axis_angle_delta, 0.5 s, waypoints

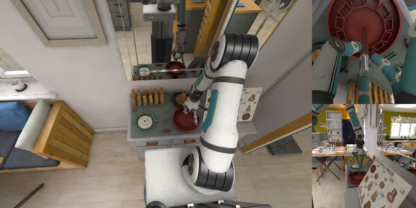R 492 -115 167, 0 0 -100, 14 99 0, 24, tips 0 -20 146, 111 -36 131, 12 16 147, -12 16 147, -111 -36 131. Base. Camera 13 180 1017, 55 -5 -83, -9 -100 0

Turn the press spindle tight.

position: -0.1 0.1 0.0; rotation: 0.00 -0.01 1.00 59.6; gripper: 2.4; thumb: 0.0 0.0 0.0; index: 0.2 -0.1 -0.2; middle: 0.0 0.0 0.0; ring: 0.1 0.0 -0.1; little: -0.2 -0.1 -0.2
base: 0.0 0.0 0.0
